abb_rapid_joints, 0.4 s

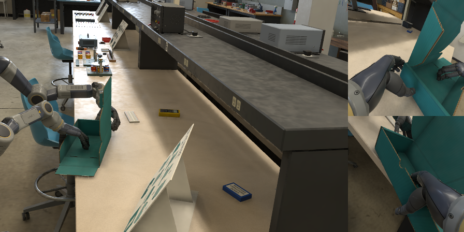R joints 71 61 -112 121 23 -58 49, 424 -157 892, 9 1 -100, 95 29 9, 88, tips 15 -5 124, 21 99 126, 5 97 125, -12 99 122, -27 97 106. L joints 8 49 -21 44 78 -77 -18, 585 -2 934, -45 -67 -60, -81 58 -4, 71, tips 15 -5 125, 21 -92 125, 4 -90 125, -13 -89 122, -27 -91 109. Torso joints 607. Base. Camera 279 -1758 1623, 33 88 -33, 94 -33 7
T_ROB_R: MoveAbsJ [70.8,60.8,-112.4,121.1,22.6,-58.0,49.4], vmax, fine, tool0;
T_ROB_R: g_MoveTo 88.2;
T_ROB_R: Set_thumb [15.0,-5.2,123.9];
T_ROB_R: Set_index [20.8,99.1,125.5];
T_ROB_R: Set_middle [4.8,97.0,125.0];
T_ROB_R: Set_ring [-12.4,98.8,121.8];
T_ROB_R: Set_little [-27.3,96.7,106.2];
T_ROB_L: MoveAbsJ [7.9,49.2,-20.8,43.8,77.5,-77.3,-18.0], vmax, fine, tool0;
T_ROB_L: g_MoveTo 70.8;
T_ROB_L: Set_thumb [15.4,-5.3,124.6];
T_ROB_L: Set_index [21.4,-92.2,124.7];
T_ROB_L: Set_middle [4.0,-90.1,124.9];
T_ROB_L: Set_ring [-12.7,-88.7,121.6];
T_ROB_L: Set_little [-27.3,-90.5,108.7];
Set_torso [606.7];
Set_base [0.0,0.0,0.0];

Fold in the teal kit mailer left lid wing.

T_ROB_R: MoveAbsJ [68.5,61.3,-112.4,118.2,27.4,-59.4,48.4], vmax, fine, tool0;
T_ROB_R: g_MoveTo 72.1;
T_ROB_R: Set_index [20.7,99.0,125.6];
T_ROB_R: Set_middle [5.3,74.8,126.9];
T_ROB_R: Set_ring [-12.3,99.5,121.7];
T_ROB_R: Set_little [-27.8,99.1,104.8];
T_ROB_L: MoveAbsJ [10.5,44.3,-20.7,51.8,75.8,-76.7,-13.8], vmax, fine, tool0;
T_ROB_L: g_MoveTo 55.4;
T_ROB_L: Set_thumb [15.4,-5.4,124.7];
T_ROB_L: Set_index [20.4,-84.6,125.8];
T_ROB_L: Set_middle [4.0,-87.1,125.9];
T_ROB_L: Set_little [-27.2,-90.9,108.9];
Set_torso [605.5];
Set_base [-0.1,0.0,0.0];
